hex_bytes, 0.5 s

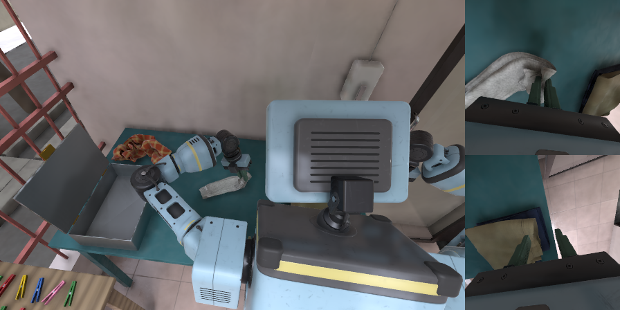R 538 666 463, 0 100 0, 99 1 -13, 49. L 63 791 591, 36 92 -14, 86 -38 -35, 8. Base. Camera 1569, 1 74 68, 100 -2 0

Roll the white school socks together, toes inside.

8008008008008008008D97E471673D464882720EEC800800800
